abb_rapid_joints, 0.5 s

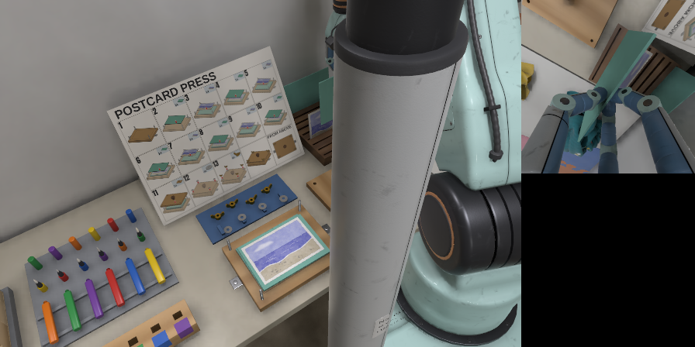R joints 16 34 89 -2 59 -22, 500 -159 1014, -11 -1 -99, 99 11 -11, 0, tips 0 -10 147, 6 4 146, -6 4 146. Torso joints 319. Base. Camera -150 318 1559, 63 -22 -75, -42 -90 -8
MoveAbsJ [16.4,33.5,89.3,-1.6,59.2,-21.9], vmax, fine, tool0;
g_MoveTo 0.1;
Set_thumb [0.0,-9.7,146.5];
Set_index [5.9,4.4,146.1];
Set_middle [-5.6,4.3,146.3];
Set_torso [318.7];
Set_base [0.0,0.0,0.0];

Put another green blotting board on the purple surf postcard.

MoveAbsJ [12.4,27.9,103.7,-4.7,59.5,-15.9], vmax, fine, tool0;
g_MoveTo 0.0;
Set_thumb [0.0,1.9,140.2];
Set_index [-6.9,-4.3,137.7];
Set_middle [7.5,-4.5,137.1];
Set_base [0.1,0.0,0.0];
